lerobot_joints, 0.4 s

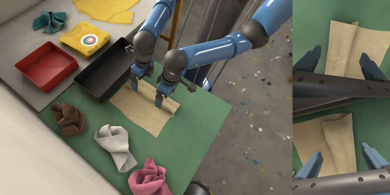R joints -18 -1 99 -1 -94 -72, 432 -110 858, 7 0 -100, -100 1 -7, 94. L joints -30 6 91 -2 -94 -61, 435 21 858, 7 1 -100, 100 -1 7, 94. Torso joints 772. Base. Camera 763 158 1503, -38 -28 -88, -60 80 1
{"right_j1.pos": -17.5, "right_j2.pos": -0.7, "right_j3.pos": 98.8, "right_j4.pos": -1.4, "right_j5.pos": -94.3, "right_j6.pos": -72.0, "right_grip.pos": 100, "left_j1.pos": -30.0, "left_j2.pos": 5.6, "left_j3.pos": 91.4, "left_j4.pos": -2.3, "left_j5.pos": -93.7, "left_j6.pos": -60.9, "left_grip.pos": 100, "t1.pos": 772.2, "forward.pos": 0.0, "left.pos": 0.0, "turn_left.pos": 0.0}

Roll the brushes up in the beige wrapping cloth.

{"right_j1.pos": -17.6, "right_j2.pos": -0.5, "right_j3.pos": 92.9, "right_j4.pos": -1.3, "right_j5.pos": -89.3, "right_j6.pos": -71.8, "right_grip.pos": 96, "left_j1.pos": -30.0, "left_j2.pos": 5.6, "left_j3.pos": 85.7, "left_j4.pos": -2.0, "left_j5.pos": -88.4, "left_j6.pos": -60.7, "left_grip.pos": 95, "t1.pos": 772.2, "forward.pos": -0.1, "left.pos": 0.0, "turn_left.pos": 0.0}
